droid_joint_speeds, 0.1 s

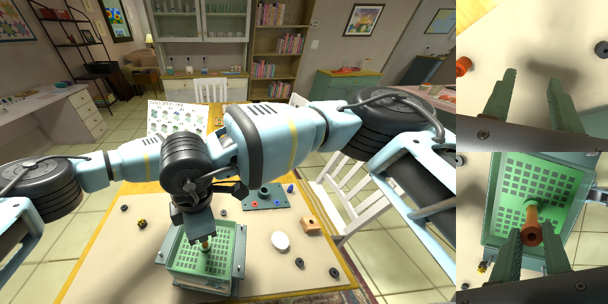R joints 123 8 -93 111 -80 84 -3, 338 38 262, 0 0 -100, -97 -26 0, 23. L joints 106 15 -103 72 -90 75 12, 564 80 108, 0 0 -100, -71 -71 0, 36. Torso joints 451. Base. Camera 173 -8 618, 78 -7 -62, -9 -100 0

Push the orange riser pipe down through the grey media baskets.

[-0.12, -0.01, -0.12, 0.02, -0.16, -0.09, 0.03, 1.00, 0.00, 0.00, 0.00, -0.01, 0.00, 0.00, -0.01, 0.67, 0.000, 0.000, 0.000, 0.00]
